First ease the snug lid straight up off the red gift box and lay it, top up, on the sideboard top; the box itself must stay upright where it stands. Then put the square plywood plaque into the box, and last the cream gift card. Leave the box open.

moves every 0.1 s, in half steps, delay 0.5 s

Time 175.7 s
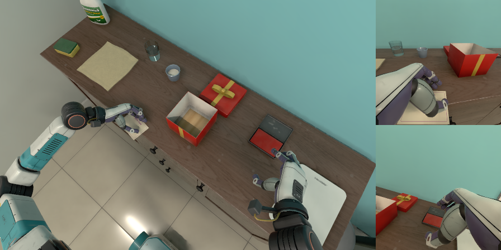C567 R549640279476584549565476572070t515505622i521590623m504590623r487590619l472591604e583636170 L449679327557575467449501414035t515478622i521427623m504427623r487428619l473425608e355664264

R500500500
hold
R500500500
L499496498504500499500t500496500i500503500m500504500r500503500l500503500
L500482500513498497500t500495500i500505500m500505500r500504500l500504500
L498478497523496494500t500495500i500505500r500504500l500504500
L485488491531496494500t500496499i500502499r500502500
L479496489533496494500t499500500i500501500
L476498489533496494500t500499500i500501500m500501500
L477500487533496494500t500494499i500504500m500503499
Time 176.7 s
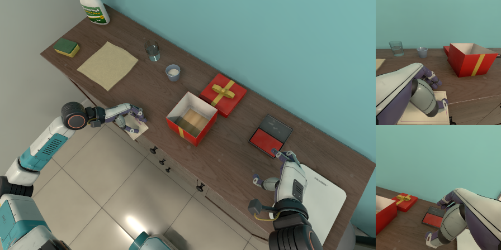C567 R549640279476584549565476572070t515505622i521590623m504590623r487590619l472591604e583636170 L449679327557576468449502414034t515477622i521428623m504428623r487429619l473426608e354665263

L477502487533494494500t500500501i500501500m500501500
L477502490533494494500t500501500i500499500m500499500
L479502489533496494500
L480500488533496494500m500499500
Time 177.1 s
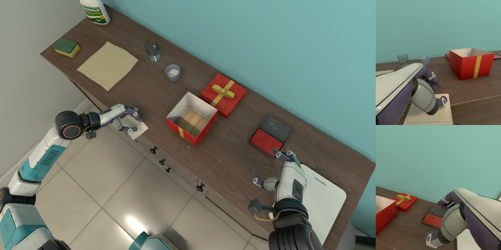C567 R549640279476584549565476572070t515505622i521590623m504590623r487590619l472591604e583636170 L446676326561578487452523415024t515472622i521433623m504432623r487432619l473430608e354673254

L480500488533496494500t500501500
L480500488533496494500
L480502488533496494500
L481502489535496493500
